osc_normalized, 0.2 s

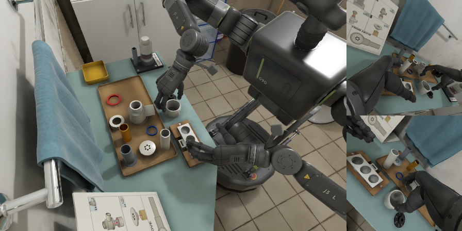R 456 -174 842, 0 0 -100, 99 12 0, 66, tips 16 4 125, 24 85 126, 6 85 126, -10 41 57, -22 41 51. L 454 12 875, -1 -94 -34, -100 2 0, 96, tips 15 12 123, 21 -106 124, 4 -106 125, -13 -107 122, -28 -104 102. Base. Camera 714 182 1392, -35 -45 -82, -82 57 4

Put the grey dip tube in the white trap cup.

[0.262, 0.098, 0.103, 0.000, 0.000, 0.000, -0.44, -0.003, 0.010, 0.000, 0.000, 0.000, 0.000, 0.000, 0.000, 0.000, 0.000, -0.002, 0.030, 0.000, -0.001, 0.007, 0.000, 0.000, 0.000, 0.000, 0.000, 0.000, -1.00, 0.000, 0.000, 0.000, 0.000, 0.000, 0.000, 0.000, 0.000, 0.000, 0.000, 0.000, 0.000, 0.000, 0.000, 0.000, 0.000, 0.000, 0.000]
